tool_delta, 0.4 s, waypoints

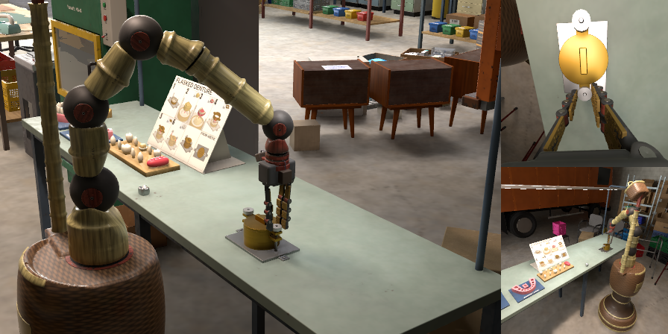R 71 828 1804, 0 100 0, 82 0 57, 29. Base. Camera 1786, 0 35 94, 100 0 0

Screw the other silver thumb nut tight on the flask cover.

R500501501500500587490 B500500500
